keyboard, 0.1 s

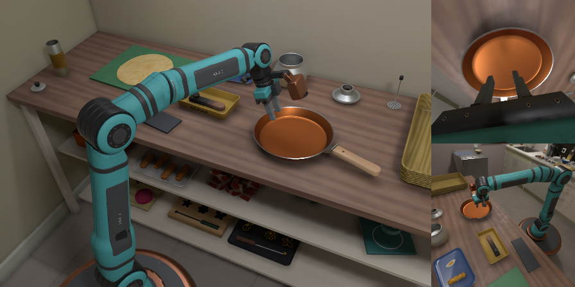R 141 930 1166, 29 95 -15, 45 0 89, 40. Camera 1034, -5 67 74, 100 7 0

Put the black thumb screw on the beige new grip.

> a19 w15 q2 j1
